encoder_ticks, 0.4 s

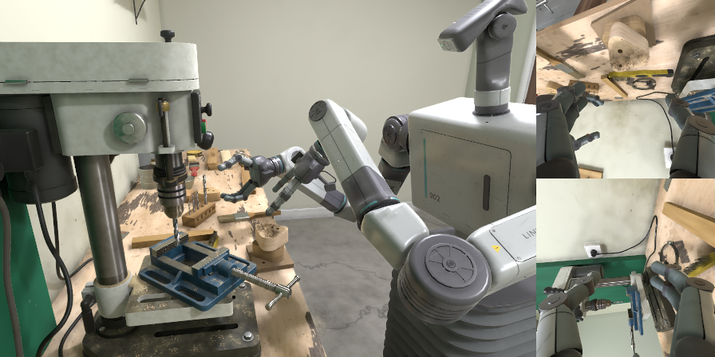R joints 8 18 23 125 -122 49 -28, 608 -319 1028, 95 28 -10, -10 -3 -99, 70, tips 0 -44 146, 12 43 146, -12 43 147. L joints 82 3 -61 103 -140 97 141, 509 -174 1020, 57 -32 -75, 48 88 0, 111, tips 0 66 146, 12 -63 147, -12 -63 147. Torso joints 189. Camera 760 565 1338, -28 -90 -32, -95 30 -1
2136,2255,2314,3471,658,2602,1733,70,0,-44,146,12,43,146,-12,43,147,2986,2078,1354,3223,449,3151,3649,111,0,66,146,12,-63,147,-12,-63,147,189

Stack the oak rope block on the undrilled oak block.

2135,2255,2313,3469,659,2601,1731,70,0,-44,146,12,43,147,-12,43,147,3007,2076,1360,3218,469,3158,3652,112,0,65,146,12,-64,147,-12,-64,147,189
